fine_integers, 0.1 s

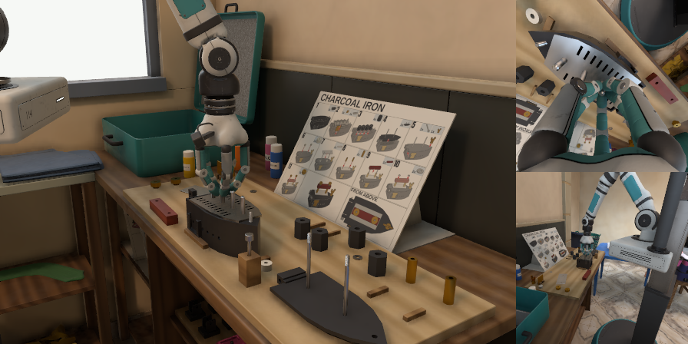R 493 11 124, 0 0 -100, -19 98 0, 10, tips 0 -12 147, 12 -4 147, 8 11 147, -8 11 147, -14 -5 147. Base. Camera 473 -900 428, 10 95 -29, 99 -10 -1
49310,1069,12446,2935,-31250,9,975,0,-1210,14679,1233,-366,14724,771,1086,14716,-786,1060,14695,-1395,-455,14725,0,0,0

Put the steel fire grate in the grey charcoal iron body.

49311,1072,12453,2935,-31249,6,0,0,-858,14672,635,-169,14722,430,594,14723,-442,567,14700,-800,-256,14721,4,-10,-1
